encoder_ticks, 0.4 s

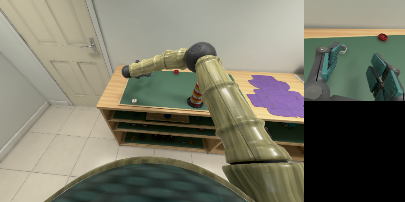R joints 100 -5 54 70 52 80 119, 966 123 122, 76 -44 -48, -50 -87 0, 63. Torso joints 661. Base. Camera 129 7 688, 67 6 -74, 8 -100 0
3186,1992,2663,2846,2642,2961,3401,63,661,0,0,2048

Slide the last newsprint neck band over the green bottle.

3097,1914,2657,2581,2657,2902,3305,63,661,0,0,2048
